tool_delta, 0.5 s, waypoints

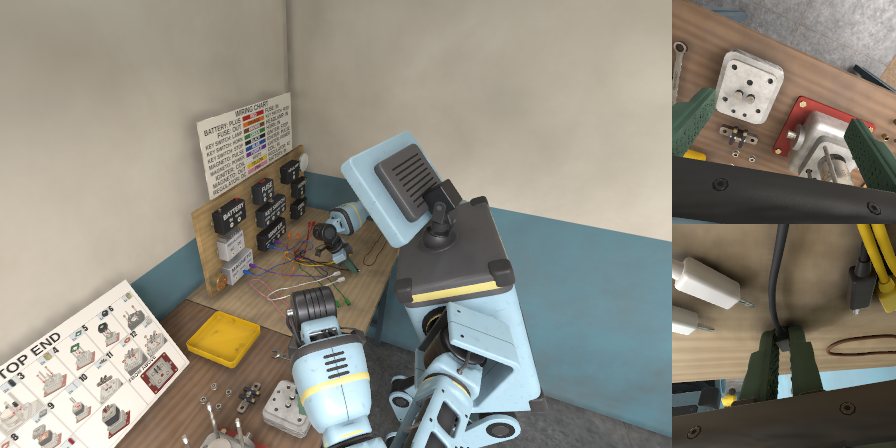R 102 855 1067, 57 82 1, -1 0 100, 11. L -25 642 428, 0 100 0, -20 0 -98, 110. Base. Camera 870, 2 52 85, 100 -4 0

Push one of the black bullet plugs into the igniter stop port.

R476501463506500507489 L500500500 B500500500
